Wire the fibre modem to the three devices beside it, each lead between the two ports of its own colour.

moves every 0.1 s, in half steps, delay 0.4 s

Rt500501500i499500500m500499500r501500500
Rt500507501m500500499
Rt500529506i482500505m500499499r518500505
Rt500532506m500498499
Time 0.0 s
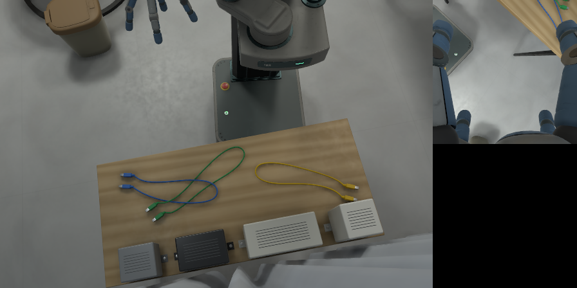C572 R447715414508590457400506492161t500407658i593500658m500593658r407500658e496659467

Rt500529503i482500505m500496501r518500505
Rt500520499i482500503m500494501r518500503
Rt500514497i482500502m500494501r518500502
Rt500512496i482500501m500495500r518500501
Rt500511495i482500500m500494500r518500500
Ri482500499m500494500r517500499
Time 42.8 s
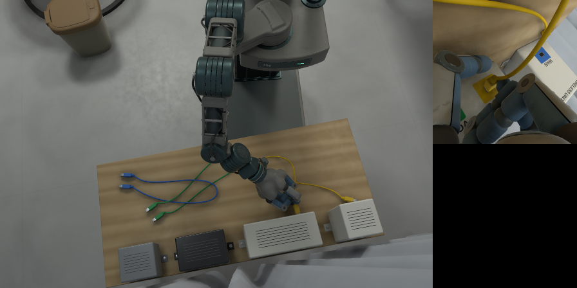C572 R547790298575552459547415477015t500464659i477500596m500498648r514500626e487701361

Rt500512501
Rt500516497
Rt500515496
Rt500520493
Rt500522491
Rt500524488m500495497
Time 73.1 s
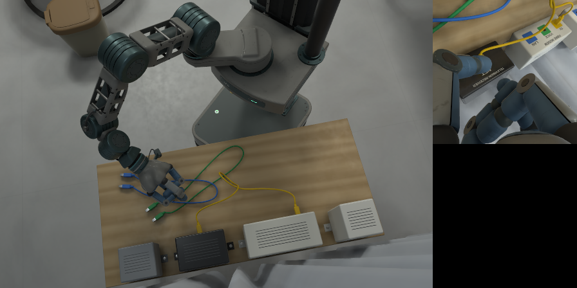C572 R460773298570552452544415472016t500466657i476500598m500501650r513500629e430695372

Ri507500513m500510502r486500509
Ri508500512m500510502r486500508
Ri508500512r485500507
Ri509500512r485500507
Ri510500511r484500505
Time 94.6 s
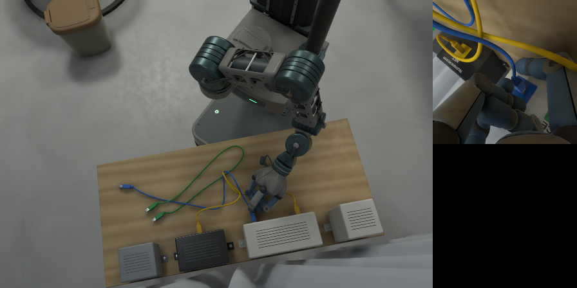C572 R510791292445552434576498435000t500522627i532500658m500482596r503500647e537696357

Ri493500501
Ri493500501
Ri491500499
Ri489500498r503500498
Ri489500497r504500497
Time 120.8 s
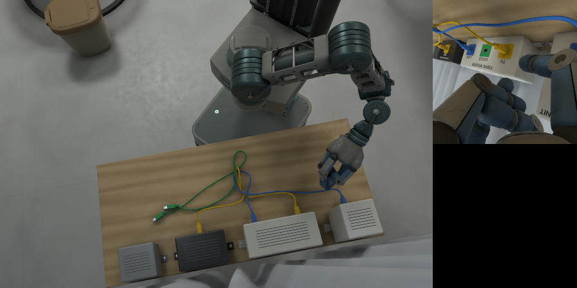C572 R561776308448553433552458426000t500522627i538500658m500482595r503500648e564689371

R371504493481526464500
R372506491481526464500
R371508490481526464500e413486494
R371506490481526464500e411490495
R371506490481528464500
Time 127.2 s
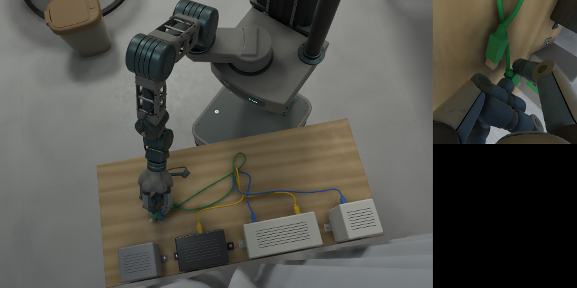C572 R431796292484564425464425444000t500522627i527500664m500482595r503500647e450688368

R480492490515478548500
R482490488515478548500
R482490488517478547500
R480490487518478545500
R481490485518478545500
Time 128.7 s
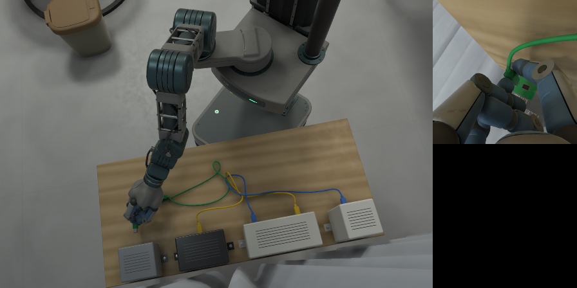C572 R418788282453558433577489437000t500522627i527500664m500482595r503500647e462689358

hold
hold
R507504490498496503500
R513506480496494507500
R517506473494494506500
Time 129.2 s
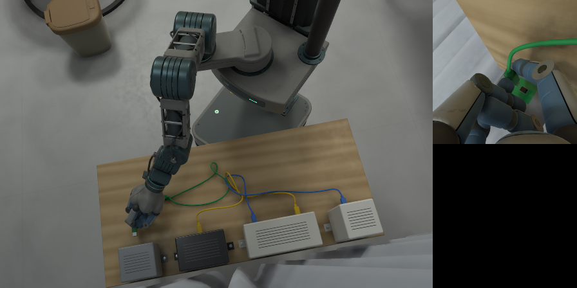C572 R417789279450557434579499439000t500522627i527500664m500482595r503500647e463690355

R516504475495494504500
R511504479
R505502482
R503500485
R503498488
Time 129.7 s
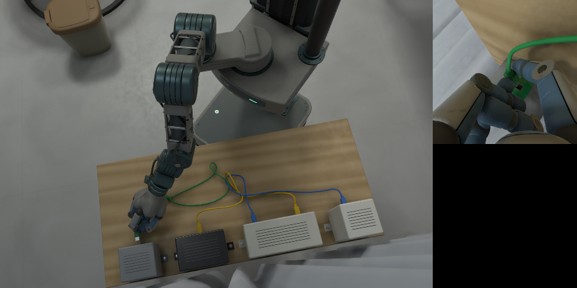C572 R420790275451553431581500442000t500522627i527500664m500482595r503500647e464693352

R503500492
Rr501500499
hold
hold
Ri488500495
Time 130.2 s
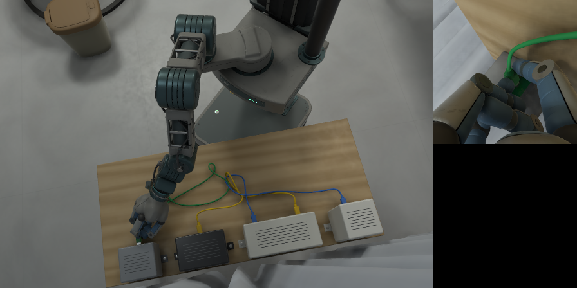C572 R421790271451553430582500443000t500522627i528500664m500482595r504500647e465695350

Ri483500494r503500498
Rr505500497
Rr506500497
Rr508500496
Rr509500495
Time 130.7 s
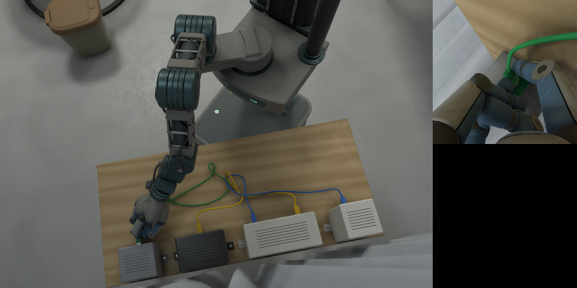C572 R421790271451553430582500443000t500522627i526500663m500482595r502500647e465695350

Rr510500494
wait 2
R500502496
R502502494
hold
R502502494
R503502492
R503502492
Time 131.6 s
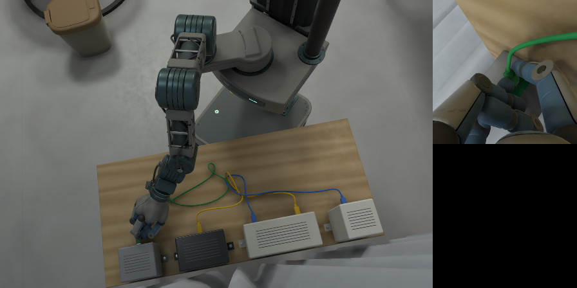C572 R421790271451552430582500443000t500522627i526500663m500482595r503500648e465695350

R503502492
hold
hold
Ri506500499r500500498
Ri507500499
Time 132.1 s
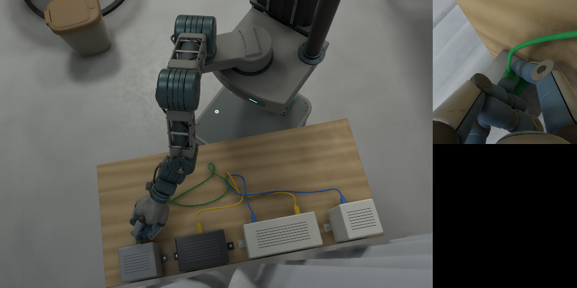C572 R421790270451552430582500443000t500522627i526500663m500482595r504500648e466695349

Ri507500499
Ri504500499r502500498
Ri499500499r503500498
Ri497500500r504500498
Ri497500500r505500498
Rr506500498
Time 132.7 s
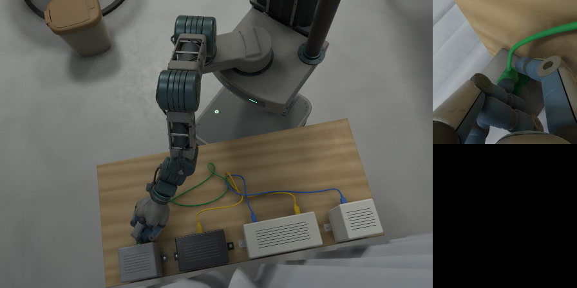C572 R422790269451552430582500443000t500522627i533500662m500482595r503500646e466695349

Rr506500498
Ri499500500r506500498
Ri498500500r506500497
Ri497500500
Ri496500500r505500494
R497502505i495500500r502500496
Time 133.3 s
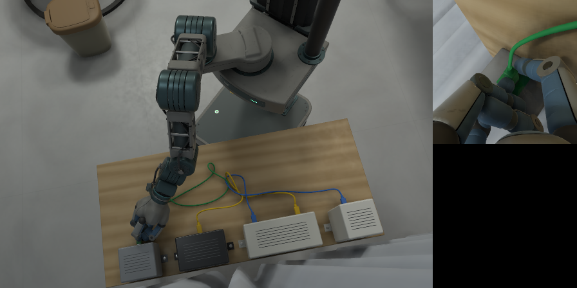C572 R422790269451552430582500443000t500522627i531500662m500482595r504500648e466695349

R491500513i494500499r501500497
R488498523r502500496
R487498527
R490502522
R494506513i504500500r501500501e494504513
R495508508i505500499
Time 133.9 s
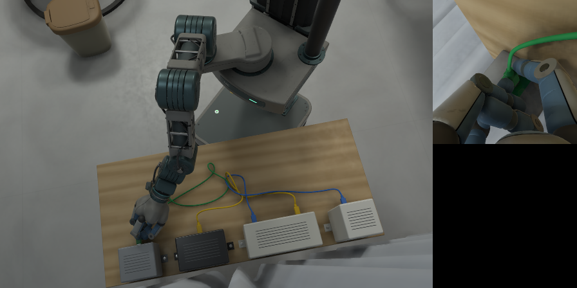C572 R421790271451552430582500443000t500522627i528500663m500482595r503500647e465695350

R497504505i507500499
Rr503500499
Ri501500498r504500498
Ri500500499r504500498
Ri491500497r505500497
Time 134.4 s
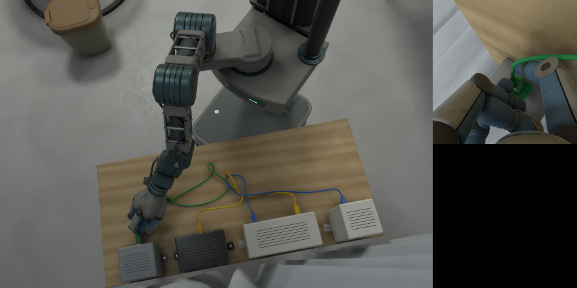C572 R419791275451552430582500443000t500522627i529500662m500482595r503500647e464695353

Ri488500498r505500496
Rr505500495
Ri488500497
Ri487500496r505500494
Ri487500495r506500494
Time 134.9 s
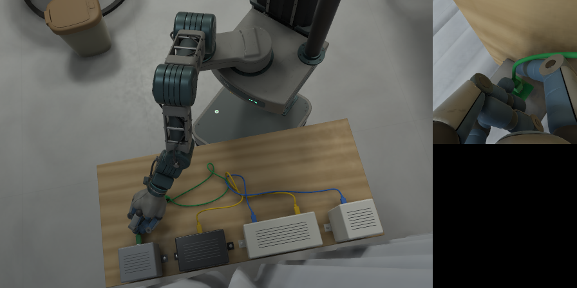C572 R419791275451553430582500443000t500522627i529500660m500482595r504500647e464695353

Ri487500495
Ri487500495r507500495
Rr508500496
R502498497i488500495
Ri487500495r508500496
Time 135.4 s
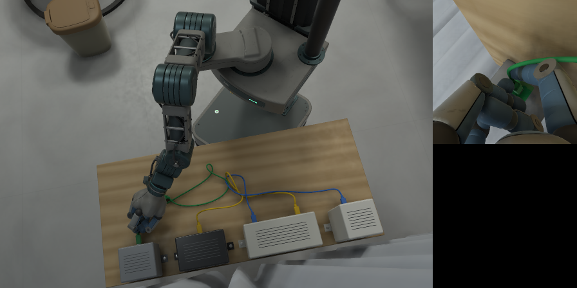C572 R419791276451553430582500443000t500522627i520500659m500482595r503500646e463695353

Rr508500496
hold
Ri486500494r508500494
R503500492r507500494
R503500488r506500493
R505500482r505500494
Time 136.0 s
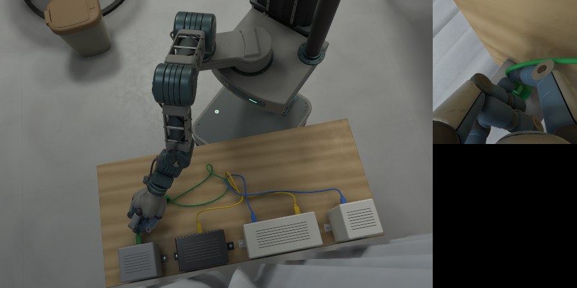C572 R419791276451553431582500443000t500522627i519500659m500482595r504500648e463695353

R507500478i486500494
R509498475i486500494
R511498472
R512498470i486500493r506500497
R513498468r505500499
R516496468r506500499
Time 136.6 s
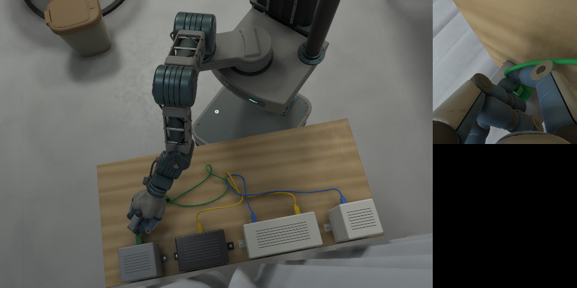C572 R418791275451553431582501442000t500522627i517500659m500482595r504500646e463695352

R522492469
Ri486500494r505500500
Rr503500501
R518496469r502500501
Ri485500493r500500502
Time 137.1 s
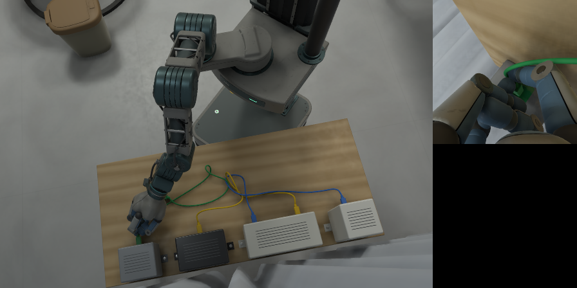C572 R418791274450554432581501442000t500522626i518500659m500482595r505500645e464696351

Rr498500503
Rr496500504
Ri485500493r495500505
R516496468r493500506
R515498462r492500506
R514498457i485500493r491500507
R520496458
R526492460m500495500r492500507
R519496467
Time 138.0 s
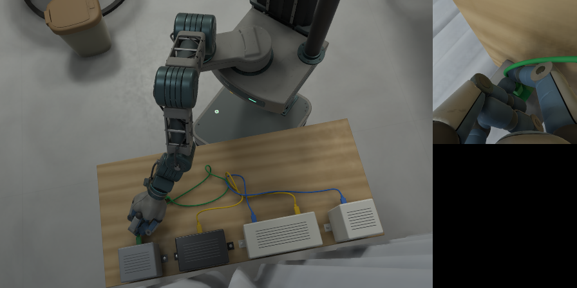C572 R419791274450554432581502442000t500522626i518500659m500482595r505500645e464696351

R518496469r495500505
Ri484500492r497500504
Rr498500503
R518498469r499500503
Rr500500503
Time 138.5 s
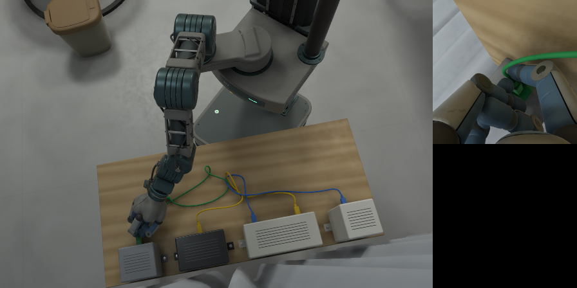C572 R419791273450554432581502441000t500522627i519500660m500482595r503500647e465696350

hold
R515500474
R510500485
R505502492
R501502498
R498502499r500500499
R499502497r501500497
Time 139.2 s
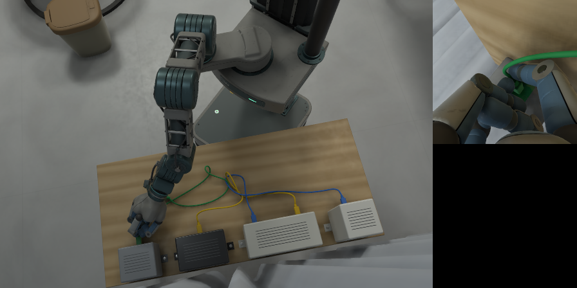C572 R419791272450553432581502442000t500522627i520500660m500482595r504500647e464696350

R499502497
Ri485500493r503500497
Rr506500497
R499498497i506500499r508500496
Ri507500500r508500498
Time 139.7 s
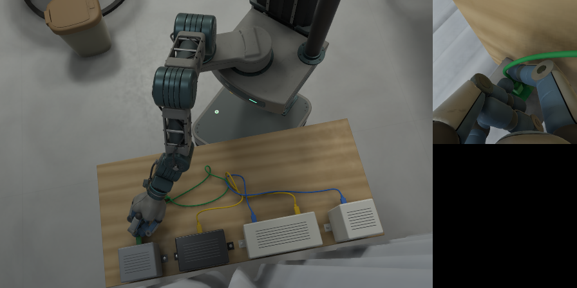C572 R419791273451553430582500443000t500522627i519500660m500482595r502500647e463696351

Ri507500499
Ri507500499r507500498
R503504499i507500499r506500497
Ri507500499
Ri507500499r505500495
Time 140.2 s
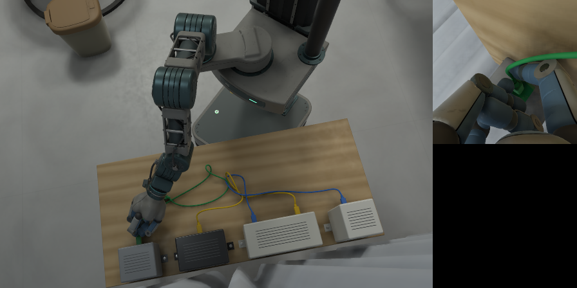C572 R418791273451552430582500443000t500522627i524500659m500482595r504500647e463696351

R501502498i507500499r502500496
Rr500500498
Rr499500498
Ri502500500r500500497
Rr501500497
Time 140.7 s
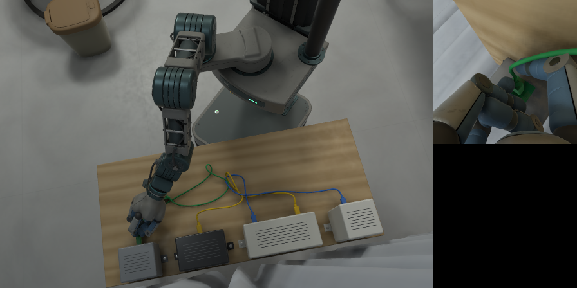C572 R418791273451552430582500443000t500522627i533500658m500482595r504500648e463696351

Rr503500497
Rr505500499
R513496506r507500499
R537488517498502499500
R546478520493512486500r507500498
R533466519481532466500r504500498
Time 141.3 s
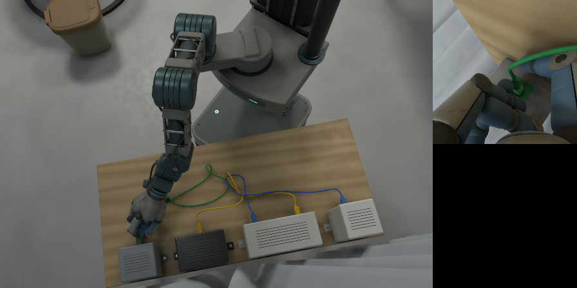C572 R419791273451552430582500443000t500522627i539500657m500482595r502500646e463696351

R512460518471546453500r501500498
R504458519467550448500r500500498
R507466526467550448500
R509476537466552449500e513478535
R513488546465554451500r501500499e516486534
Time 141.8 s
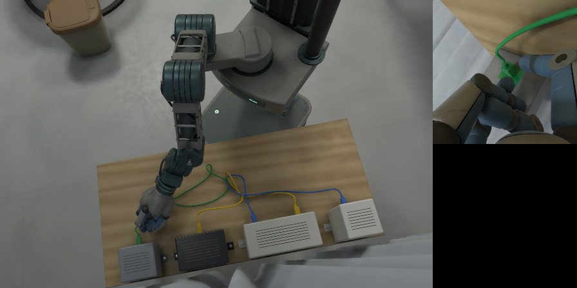C572 R426786277450554432572482432000t500522627i539500657m500482595r504500648e469691353

R517496551463554450500
R520504551462554452500
R520508551464554453500
R521510549463554454500
R522510550462556456500
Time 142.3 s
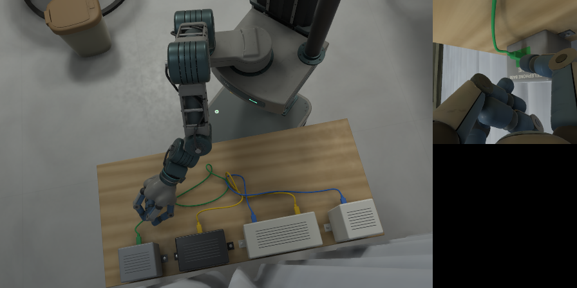C572 R428780286445558439518437424000t500522627i539500657m500482595r503500648e473684361

R525514550462556456500
R525516547461556458500
R524520544461556461500
R524526540460558462500
R521530530467546469500
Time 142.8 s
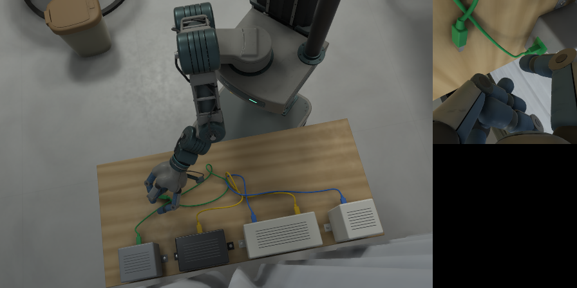C572 R434782299442561446457421456000t500522627i539500657m500482595r503500648e478683368

R511530519481528481500
R505524508494512491500e504516500
hold
R502502501500500500500
hold
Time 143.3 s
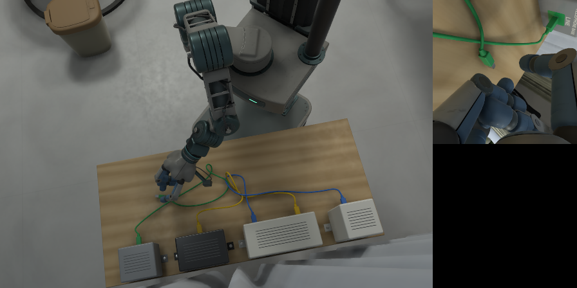C572 R440788309439564453425434507000t500522627i539500657m500482595r503500648e485686371

R500500500
R498504499
R498522499
R497538498497500501500
R497546498
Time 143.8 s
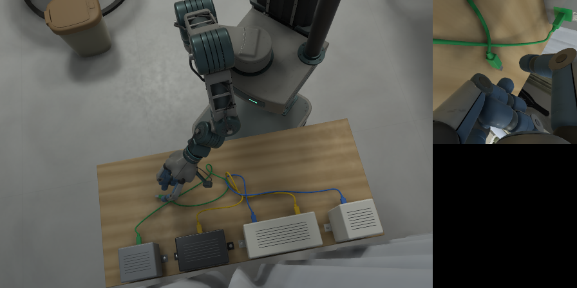C572 R440790310439565454424436511000t500522627i539500657m500482595r503500648e485688371

R498542496
R500532496
R499522497
R499510497
hold
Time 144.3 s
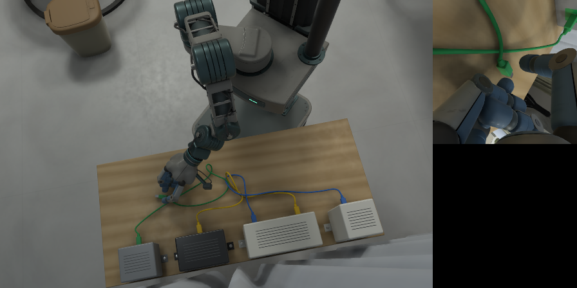C572 R439798309439564453424436511000t500522627i539500657m500482595r503500648e486694367

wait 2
Ri493500502
hold
Ri493500502
Ri493500501
Ri493500501
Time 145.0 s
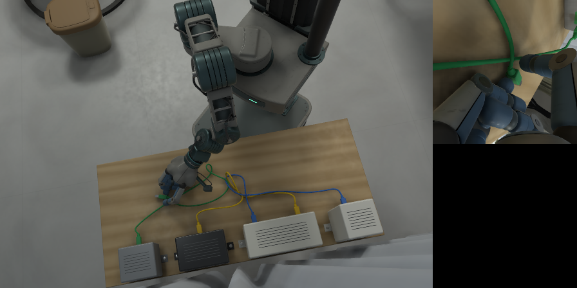C572 R439802309439564453424436511000t500522627i539500657m500482595r503500648e487698365

Ri493500501r502500498
Ri493500501r503500497
Ri493500501r504500496
Ri493500500r505500495
Ri491500499r506500494
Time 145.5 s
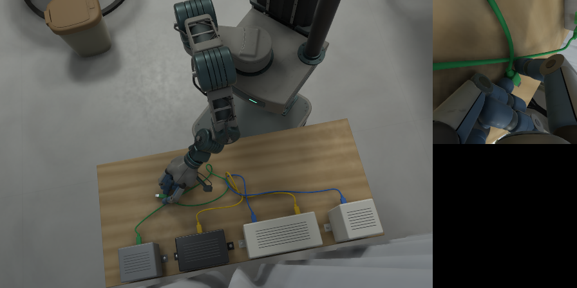C572 R439802309439564453424436511000t500522627i530500661m500482595r503500648e487698365

Ri490500498r507500495
hold
hold
R500472500r501500500
R504442500503496502500
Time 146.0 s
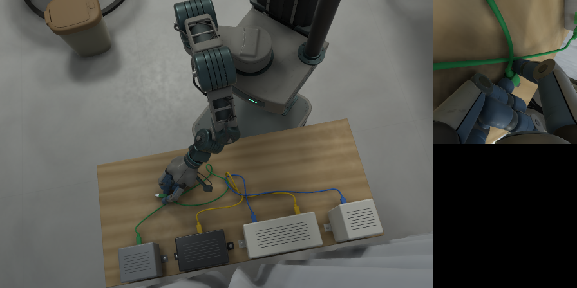C572 R439802309439564453424436511000t500522627i527500663m500482595r503500646e487698365

R519414503516480513500r503500499
R540408509529462526500r505500498
R568426508537450536500r507500496
R593452508540448538500r509500494
R607478505541448540500
R610492502539448542500e577492483
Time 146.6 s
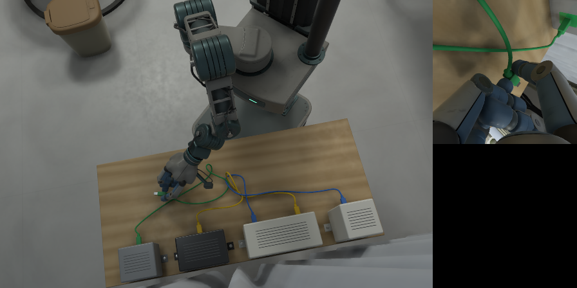C572 R441792309439564453426433504000t500522627i525500664m500482595r502500648e486689369

R612500501539448542500e580498480
R611500498538448541500e577502488
R610498500537448543500e576502492
R610496500537450543500e578502491
R610496495537450546500
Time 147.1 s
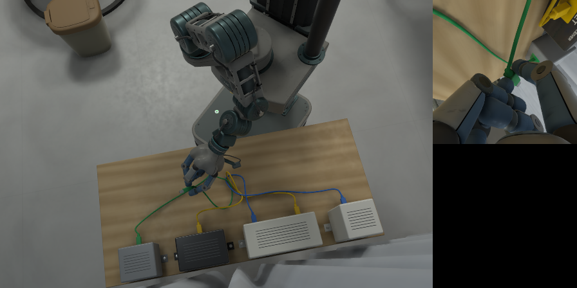C572 R464780311442562447462422451000t500522627i526500664m500482595r503500648e499680374

R609496494537450546500
R608496491535452546500
R610498485535452546500
R607510478533452548500
R597524472532454547500
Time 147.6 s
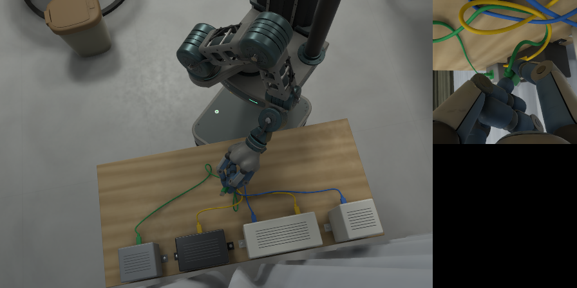C572 R493779310445559441520440422000t500522627i526500664m500482595r503500648e519680372

R569536466525464535500
R538542467516476523500
R515538474507488512500
R506528483
R503514492
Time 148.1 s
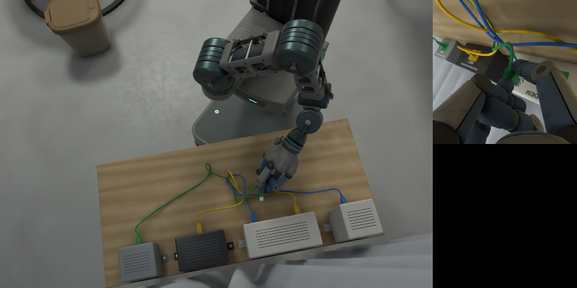C572 R520781305448556436569484430000t500522627i526500664m500482595r503500648e538685368

hold
hold
hold
R507502490496500502500
R515504481494500506500
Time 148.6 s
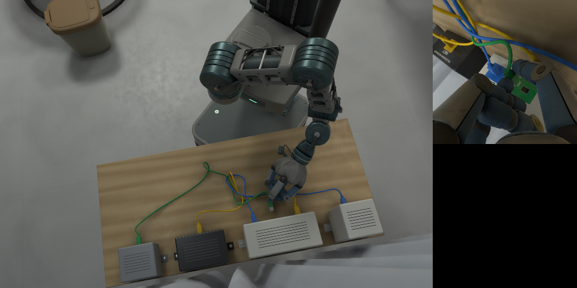C572 R526789299449555434578497437000t500522627i526500664m500482595r503500648e546693363

R520506477493500507500
R517504478
R510502480
R506500483
R503498485
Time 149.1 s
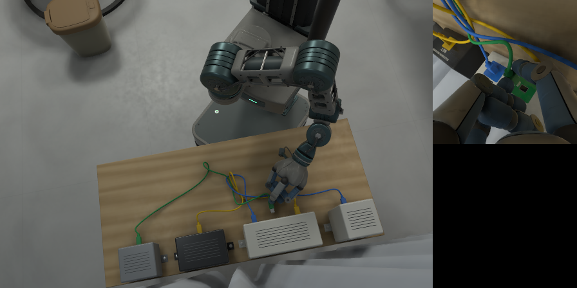C572 R527789297448553433578497437000t500522627i526500664m500482595r503500648e548695362

R503498488
R501500491
hold
hold
hold
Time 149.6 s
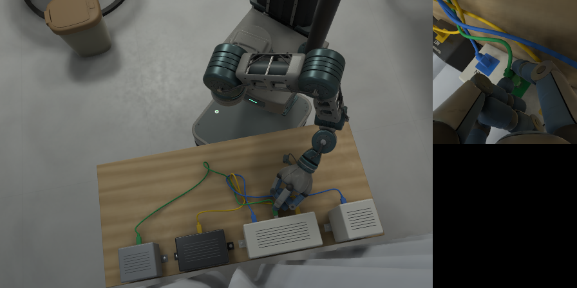C572 R529790292447550432578497437000t500522627i526500664m500482595r503500648e551698359

R502500497
R502500494
hold
hold
hold
hold
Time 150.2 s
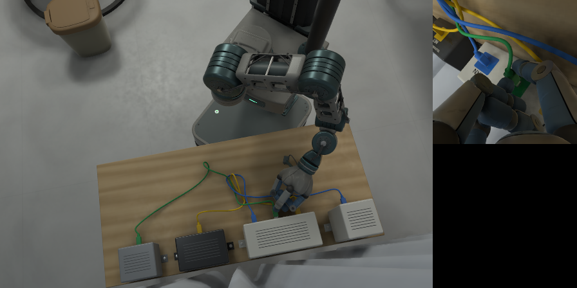C572 R530790292447550432578497437000t500522627i527500664m500482595r504500648e551698358

R500500500
hold
hold
Ri505500499r500500499
Ri483500494r500500498
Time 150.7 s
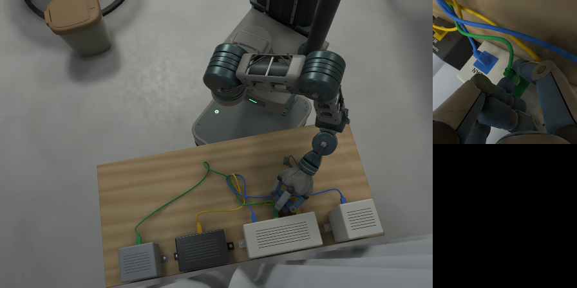C572 R530790291447550432578497437000t500522627i527500664m500482595r504500647e551698358

hold
Ri483500495r501500497
Rr504500497
Rr507500496
Rr508500497
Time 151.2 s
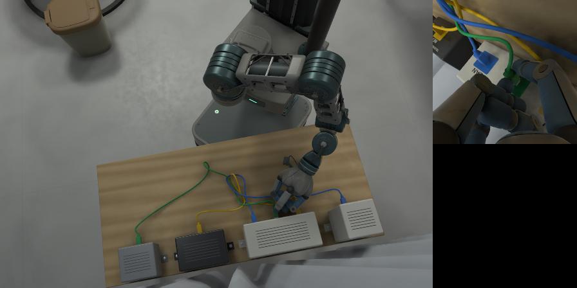C572 R530790291447550432578497437000t500522627i525500663m500482595r502500647e551698358

hold
hold
R500502496
hold
R502502494
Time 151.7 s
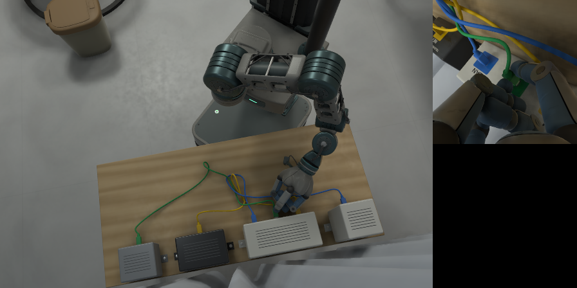C572 R530790291447550432578497437000t500522627i524500663m500482595r502500648e551698358

R503502492r503500498
R501502491r504500497
R501502491r505500496
Rr506500495
Rr507500495
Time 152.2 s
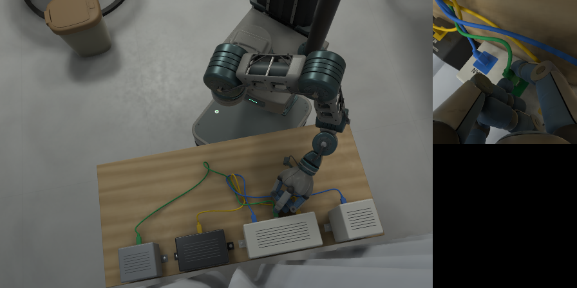C572 R530790291447550432578497437000t500522627i525500663m500482595r502500648e551698358

Rr508500494
hold
hold
Ri507500500r502500500
hold
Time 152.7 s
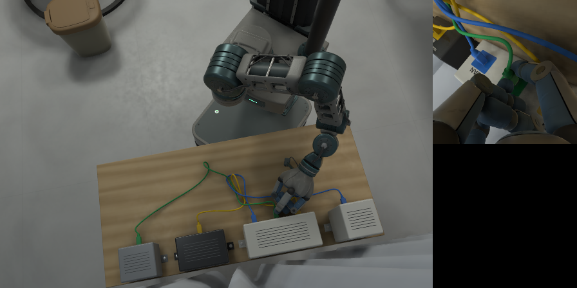C572 R530790290447550432578497437000t500522627i525500663m500482595r503500647e551699357

Ri507500499r503500500
Ri507500499r504500499
Ri501500499r504500498
Ri498500500r504500497
R500502500499500502500r504500496
Rr504500495
